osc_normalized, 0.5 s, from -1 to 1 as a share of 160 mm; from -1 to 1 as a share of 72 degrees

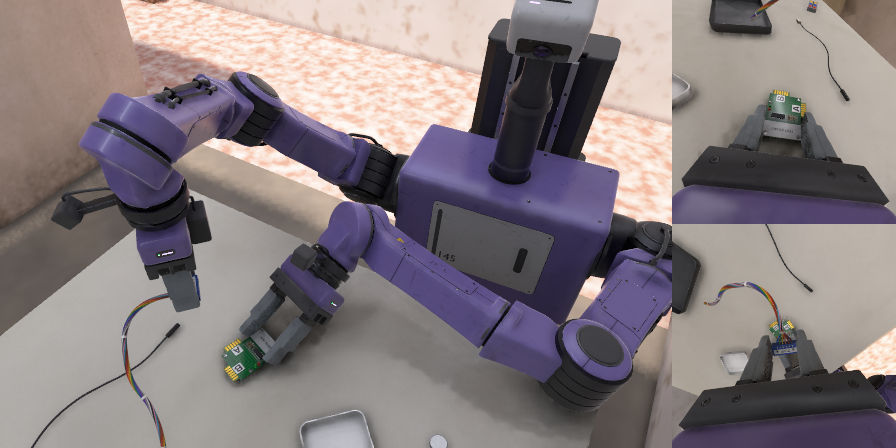R 521 -291 167, 0 0 -100, -72 -70 0, 35. L 469 -232 20, 79 -34 -50, -39 -92 0, 50. Base. Camera 795 57 655, -64 -33 -69, -45 89 -1

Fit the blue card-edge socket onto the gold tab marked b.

[0.108, 0.173, -0.300, -0.004, 0.000, 0.258, 1.00, -0.008, 0.009, 0.000, 0.000, 0.000, 0.025, 0.14, 0.000, 0.000, 0.000]
